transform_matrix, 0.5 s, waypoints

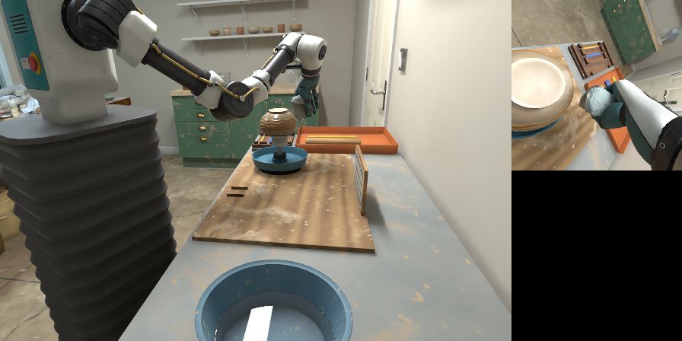R 579 -355 185, 5 -23 -97, 61 78 -15, 0, tips 17 46 122, 22 59 125, 4 55 125, -13 51 122, -28 54 109. Base. Camera -405 -890 412, 73 58 -36, 60 -80 -5
matrix: -0.794 0.606 0.053 0.579 0.581 0.781 -0.227 -0.355 -0.179 -0.150 -0.972 0.185; gripper: 0.000; thumb: 0.017 0.046 0.122; index: 0.022 0.059 0.125; middle: 0.004 0.055 0.125; ring: -0.013 0.051 0.122; little: -0.028 0.054 0.109
base: 0.000 0.000 0.000

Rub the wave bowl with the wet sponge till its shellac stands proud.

matrix: -0.450 0.893 0.004 0.521 0.893 0.450 -0.020 -0.444 -0.020 -0.005 -1.000 0.134; thumb: 0.018 0.067 0.111; index: 0.020 0.041 0.118; middle: 0.004 0.048 0.121
